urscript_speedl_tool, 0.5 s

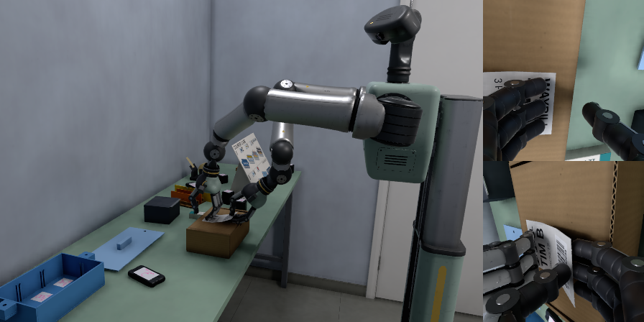R -15 501 1298, -67 71 21, 68 70 -21, 0, tips 0 -2 142, 23 16 147, 0 12 146, -23 17 147. L -123 509 1323, -16 99 6, -94 -17 28, 35, tips 0 28 145, 23 -25 146, 0 -25 146, -23 -25 146. Base. Camera 616, 1 23 97, 100 -3 0

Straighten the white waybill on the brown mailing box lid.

speedl(in_tool([0.000, 0.000, 0.000, 0.00, 0.00, 0.00]), a=5) # right
rq_move(255) # right
set_thumb([0.000, -0.023, 0.009]) # right
set_index([0.000, 0.000, 0.000]) # right
set_middle([0.000, 0.009, 0.003]) # right
set_ring([0.000, 0.000, 0.000]) # right
speedl(in_tool([-0.001, -0.001, 0.002, 0.00, 0.00, 0.00]), a=5) # left
rq_move(180) # left
set_thumb([0.000, 0.000, 0.000]) # left
set_index([0.000, -0.005, 0.000]) # left
set_middle([0.000, -0.004, 0.000]) # left
set_ring([0.000, -0.002, 0.001]) # left
set_base([0.000, 0.000, 0.000])
